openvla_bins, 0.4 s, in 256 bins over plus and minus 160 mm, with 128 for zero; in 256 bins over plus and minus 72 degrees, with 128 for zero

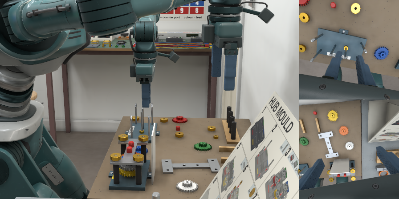R 156 -47 928, 1 96 28, 7 28 -96, 110. L -10 6 1295, 1 96 28, -9 28 -96, 30. Base. Camera 485, -1 -96 -28

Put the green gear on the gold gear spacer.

128 128 128 128 128 128 255 187 137 96 128 128 128 78 128 128 128
